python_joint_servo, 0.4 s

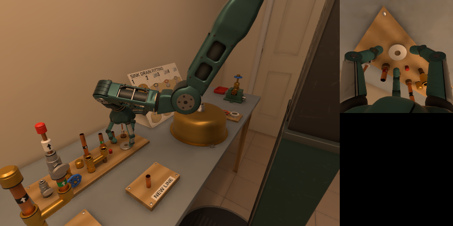R joints -29 19 80 -40 -106 -84, 453 127 48, 0 0 -100, -25 97 0, 70, tips 0 -43 152, 38 22 152, -37 22 152. Torso joints 735. Base. Camera -42 510 467, 51 -74 -44, -82 -57 1
arm.servo_j([-0.502, 0.324, 1.398, -0.703, -1.849, -1.474])
arm.gripper.move(0.070)
arm.move_thumb(0.000, -0.043, 0.152)
arm.move_index(0.038, 0.022, 0.152)
arm.move_middle(-0.037, 0.022, 0.152)
torso.move(0.735)
base.move(0.000, 0.000, 0.000)

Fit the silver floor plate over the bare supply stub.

arm.servo_j([-0.505, 0.321, 1.367, -0.697, -1.825, -1.450])
arm.gripper.move(0.061)
arm.move_thumb(0.000, -0.038, 0.152)
arm.move_index(0.034, 0.020, 0.152)
arm.move_middle(-0.034, 0.020, 0.152)
